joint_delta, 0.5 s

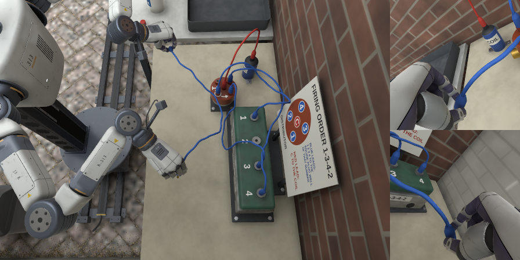R joints 74 57 -64 113 31 -103 78, 589 -360 221, 20 -23 -95, 74 -61 30, 4, tips 16 34 124, 17 60 125, 7 45 62, -10 42 56, -22 41 51. L joints 107 27 -104 116 56 -101 112, 542 114 198, 17 15 -97, -87 -43 -22, 3, tips 15 -34 124, 17 -60 126, 7 -45 63, -10 -43 56, -22 -42 51. Torso joints 623. Base. Camera 666 -543 1031, -3 36 -93, 100 0 -3

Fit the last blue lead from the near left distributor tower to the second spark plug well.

R501349560336445511715496t505528488i504472487m500499500r500500500l501499501 L473498565422465557659497t504472488i504528487m500500500r500500500l500500500 B500500500
